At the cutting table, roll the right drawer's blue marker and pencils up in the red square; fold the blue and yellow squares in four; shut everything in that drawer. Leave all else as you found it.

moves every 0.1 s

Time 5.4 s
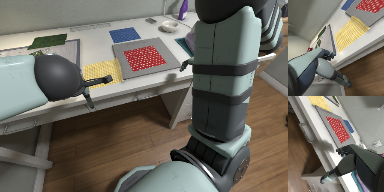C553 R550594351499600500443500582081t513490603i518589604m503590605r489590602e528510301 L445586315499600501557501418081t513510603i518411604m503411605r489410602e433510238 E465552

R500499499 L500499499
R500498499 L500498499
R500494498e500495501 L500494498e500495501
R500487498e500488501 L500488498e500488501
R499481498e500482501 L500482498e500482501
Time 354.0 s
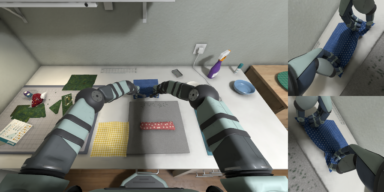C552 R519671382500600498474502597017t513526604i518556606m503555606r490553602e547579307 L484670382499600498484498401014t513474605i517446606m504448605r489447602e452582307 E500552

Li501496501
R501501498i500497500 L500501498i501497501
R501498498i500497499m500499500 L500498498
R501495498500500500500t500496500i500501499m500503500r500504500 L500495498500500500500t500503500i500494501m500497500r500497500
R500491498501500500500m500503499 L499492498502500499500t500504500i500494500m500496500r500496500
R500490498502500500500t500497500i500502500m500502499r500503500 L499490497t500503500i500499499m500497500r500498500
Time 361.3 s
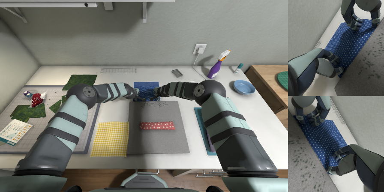C552 R520671377500600500475500597032t512516605i518560606m503559606r490558602e550574307 L484670377500600502484502401017t513473604i518443606m504443605r489448602e447578307 E500552

R503504494t501514497i499492498m500496499r500494500 L498504495t500503501r500499500
R503504494t503526493i499485496m500492498 L498504495t500502501i499504500m500501501r500497500
R503504495t504536485i499479493m500489496 L498504495t500499500i499503499m499500500r500499500
R503503495t504531484i499481492m500490496 L497504495t501487496i499509497m500503499r500501500
Rt503520489i500486495m500492498r500497500 L497504494t503475489i499516494m500507497r500503500
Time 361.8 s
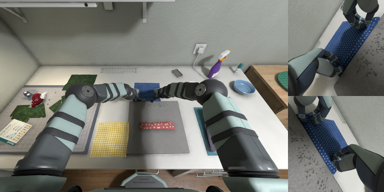C552 R520672375500600499475501597000t513544597i516548602m503548602r490552602e550573307 L484671375500600501484501401008t513468603i517448604m503445604r489448602e446577307 E500552

R502501497t503512493r500496500 Lt504471485i499518493m500509497
R502502498t503510495i500488496 Lt503481490i500512496
R501503497t502508497i499489496m500498500r500496500 Lt502484492i500511496r500501500
Rt501502500i499493498m500500501r500496500 Lt502487494i500510497m500500501r500502500
Rt501497503i500495500m500501502 Lt501493497i499508498r500503500
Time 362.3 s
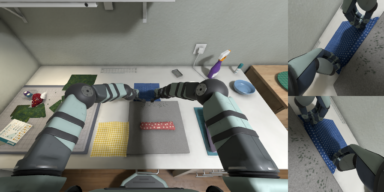C552 R521672375500600499475501597000t513544598i517547604m503546603r490546603e551573307 L484671375500600501484501401000t513459600i518451604m503452603r489450602e446577307 E500552

R501504498t501494504i500497500 Lt501498499i499505499m500498501
Rt500493503i500498500m500502501r500498500 Lt500501501i499503500m500498501r500502500
Rt500494503i500499500m500501501r500498500 Lt500503502i499502500
Lt500504502i500501500
Rt501496502i500500501 Lt501504502m500499501r500501500
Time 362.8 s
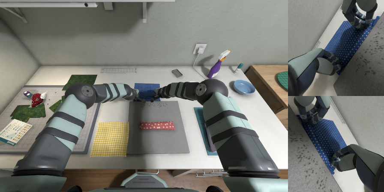C552 R520671375500600500475500597000t512536602i518546604m503547604r490544602e551573307 L484671375500600501484501401000t512463602i517452604m503450604r489453602e446577308 E500552

Rt501497501i500501501m500501501 Li500500501
Rt501497501r500499500 Lt500503501i500499501m500499501
Lt500503501
Rt500498501 Lr500501500
hold
R501504497t500498501i500502501
R500503497t500496501i500503501m500502501r500503500 L499501498498500501500t500503501i500498501r500498500
R499500496498499499500i500504501r500506500 L500499498497500501500t500505501i500497501r500495500
